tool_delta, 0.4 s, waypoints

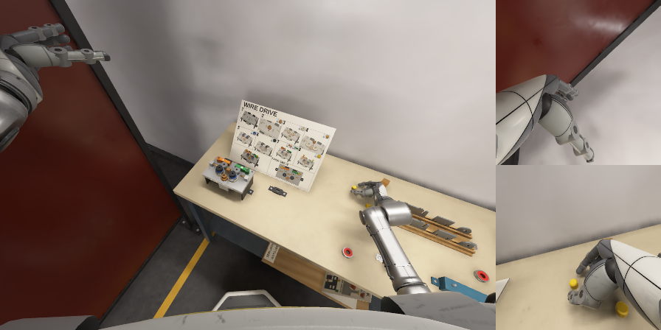R 493 759 470, -41 72 56, 82 1 58, 23, tips 14 24 134, 17 78 135, 6 47 80, -11 43 72. L -316 147 406, 51 10 85, 85 7 -52, 104, tips 9 10 133, 25 -112 135, 6 -113 135, -11 -113 131. Base. Camera 781, 0 78 62, 100 0 0

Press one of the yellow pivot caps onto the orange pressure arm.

R500500510500500500492t501504500i499493500m500500500r500499499 L500500500 B500500500
